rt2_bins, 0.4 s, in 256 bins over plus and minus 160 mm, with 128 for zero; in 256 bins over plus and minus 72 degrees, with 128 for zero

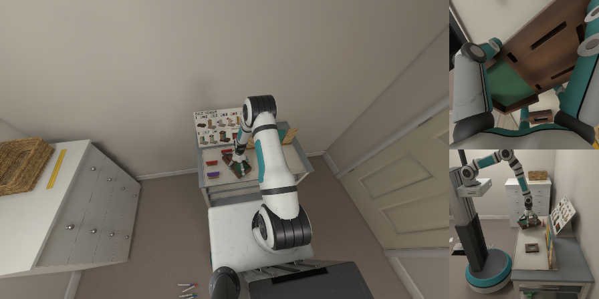R 551 -4 81, 0 0 -100, 45 -89 0, 124, tips 0 -69 149, 112 -37 129, 39 58 151, -40 58 150, -109 -36 131. Base. Camera 16 177 1050, 57 -9 -82, -15 -99 0

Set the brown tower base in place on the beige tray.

0 128 89 129 128 128 185 79 128 128 128 128 128 128 128 128 128 128 128 128 128 128 128 128 128 128
